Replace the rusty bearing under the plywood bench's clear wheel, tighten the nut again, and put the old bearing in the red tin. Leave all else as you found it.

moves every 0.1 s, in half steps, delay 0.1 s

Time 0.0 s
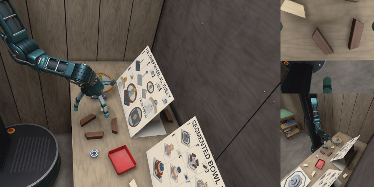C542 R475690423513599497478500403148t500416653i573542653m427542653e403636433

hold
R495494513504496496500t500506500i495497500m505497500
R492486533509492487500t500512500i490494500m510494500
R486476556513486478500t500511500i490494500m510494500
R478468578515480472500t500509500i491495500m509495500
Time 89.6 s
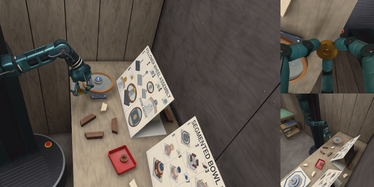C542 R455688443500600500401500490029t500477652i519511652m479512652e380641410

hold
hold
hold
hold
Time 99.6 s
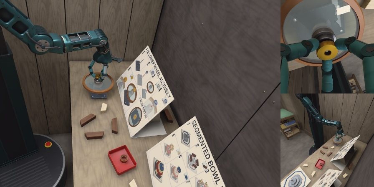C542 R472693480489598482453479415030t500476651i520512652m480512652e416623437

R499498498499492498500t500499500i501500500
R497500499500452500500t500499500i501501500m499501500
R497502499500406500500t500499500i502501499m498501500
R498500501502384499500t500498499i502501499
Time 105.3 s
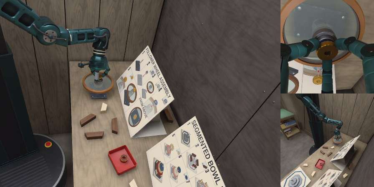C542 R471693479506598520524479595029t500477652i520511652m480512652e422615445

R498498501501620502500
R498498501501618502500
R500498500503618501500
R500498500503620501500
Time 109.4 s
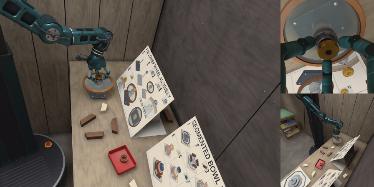C542 R471693479509598520541479589043t500470652i526515652m474515652e423615444

R503500501499382498500
R501500502499382498500
R501500502500380500500
R500500500500382500500
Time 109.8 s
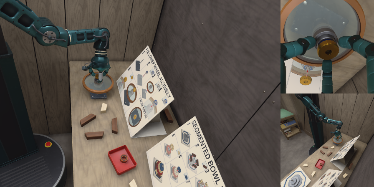C542 R472693479491598519457479588043t500470652i526515652m474515652e419619443

R501500502499382498500
R501500502499382498500
R499500503500382500500
R499500503502382499500
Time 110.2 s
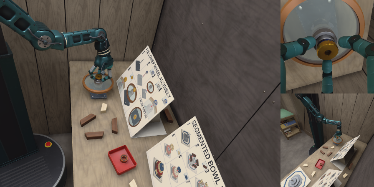C542 R472693479479598504405479523043t500470652i526515652m474515652e416622440

R498500501502382499500
R500500500502408499500
R502500499502454499500
hold
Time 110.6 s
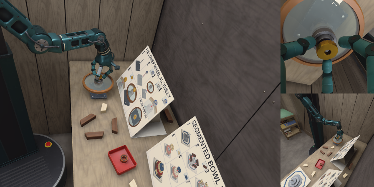C542 R472693480482598490414479453043t500470652i526515652m474515652e415624437

hold
R500500500
Rt500504500i496498500m504498500
hold
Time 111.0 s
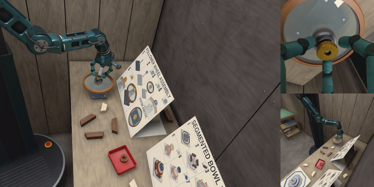C542 R472693480482598490415479452042t500470652i525515652m475514652e415624437

Rt500504500i496498500m504498500
Rt500504500i496498500m504497500
Rt500504500i496498500m501500500
Rt500502500i496498500
Rt500506498i492495496m510495496
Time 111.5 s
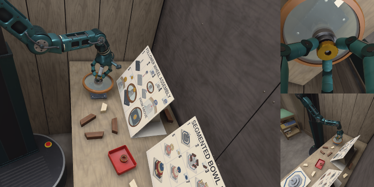C542 R472693479482598490415479452032t500475653i521512653m478513653e415624437

Rt500512495i485491492m518490492
R499500498498526501500t500513494i483490491m519489490
R499500498498574501500m518490491
R499500498500608500500
R498498496499618498500t500513494i483490491m518489491
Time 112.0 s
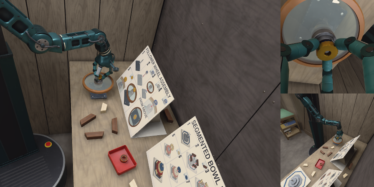C542 R472693479478598499402478495030t500476652i520511652m480512652e415623438

R498498496499618498500t500515493i481489489m520488489
R499498498500618500500t500517492i479488488m523487487
R499498498500618500500t500518491i478487487m524486486
R499498498498618501500
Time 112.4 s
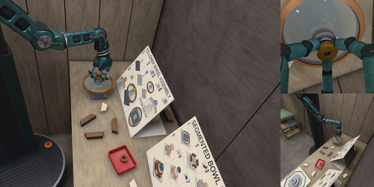C542 R471693479486598516434478572029t500477652i519511652m480512652e418620442

R499498498498620501500
R497498499498620501500
R497496499500620500500
R497496499500618500500
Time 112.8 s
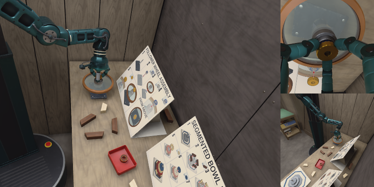C542 R471693479503598521514478597029t500477651i519511652m480512652e422616444

R498498501498618501500
R498498501499618503500
R498496501501620502500
R498498501500620500500
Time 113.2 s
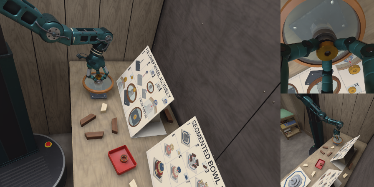C542 R471693480518598511583479551029t500477651i519511652m480512652e425614444

R500498500500620500500
R500496500503620501500
R501496502503620501500
R501498502502620499500
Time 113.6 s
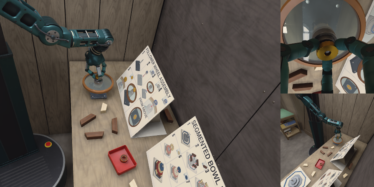C542 R471694480520598492592479468029t500477651i519511652m480511652e424616442

R501498502502620499500
R503496501504620498500
R502498499504620498500
R502498499504620498500m522487487
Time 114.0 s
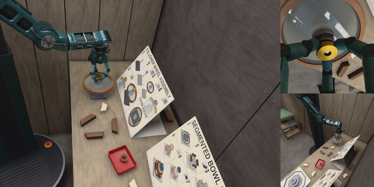C542 R471694480507598479534478409029t500477651i519511652m480511652e420620438

R502496499502620499500
R502498499501620497500
R502498499503592496500
R500496500503546496500
